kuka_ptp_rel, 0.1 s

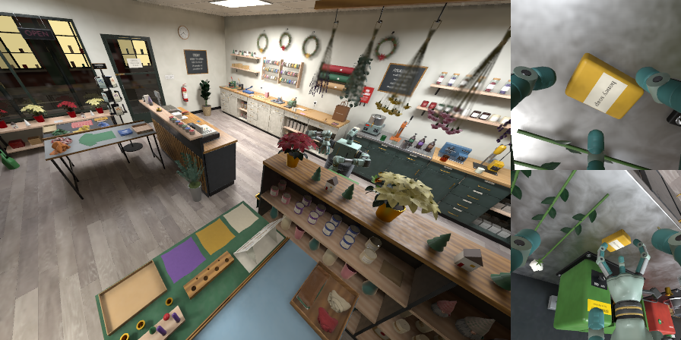R joints 113 43 -69 121 -110 112 127, 418 -126 234, 34 29 -89, -22 95 23, 110, tips 0 -63 147, 55 32 147, -54 32 147. L joints 108 19 -103 85 -104 102 82, 534 67 55, 0 0 -100, 64 77 -1, 81, tips 0 49 146, 42 -24 146, -42 -24 146. Torso joints 285. Base. Camera 2331 495 1268, -59 -54 -60, -71 70 6

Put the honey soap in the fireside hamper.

L: PTP_REL {A1 -0.25, A2 -0.05, A3 -0.05, A4 -0.01, A5 -0.11, A6 -0.23, A7 0.14}
L: GRIP(77.6)
L: SET_thumb({thumb_x 0.0, thumb_y -2.3, thumb_z 0.0})
L: SET_index({index_x -3.4, index_y 2.1, index_z 0.0})
L: SET_middle({middle_x 3.3, middle_y 1.7, middle_z 0.0})
